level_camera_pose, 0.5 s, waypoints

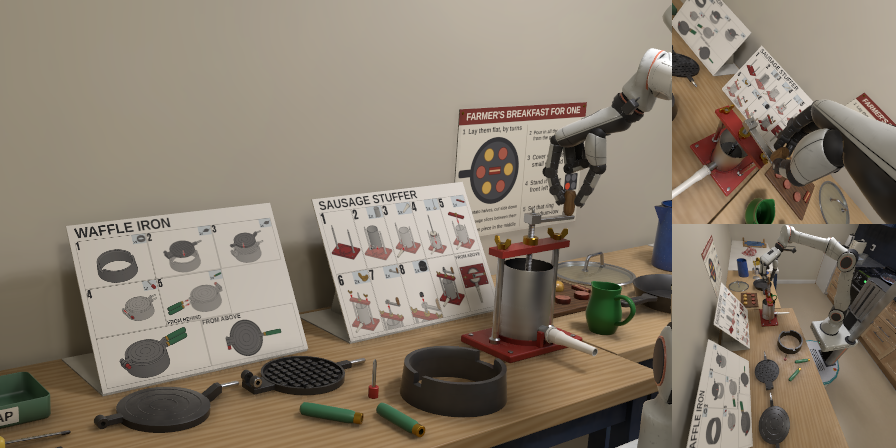R 488 391 1911, -3 100 2, -83 -3 56, 12, tips 21 50 176, 34 85 178, 9 83 178, -14 61 80, -31 59 72. Base. Camera 691, 1 24 97, 100 -4 0
R622598728497600502417497556012t500500500i500500500m500500500r500500500l500500500 B500500500

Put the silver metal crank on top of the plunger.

R619598732497600502407496537000t503522493i497486495m500491496r499500500l501500500
